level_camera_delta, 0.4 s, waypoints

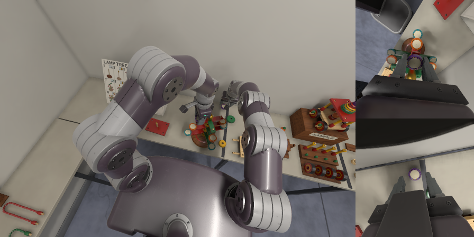R 320 800 581, 6 97 23, 97 0 -25, 56. L 102 611 355, 0 100 0, -22 0 98, 39. Base. Camera 860, 0 86 50, 100 0 0

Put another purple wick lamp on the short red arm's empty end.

R500506501 L499501501500500500490 B500500500
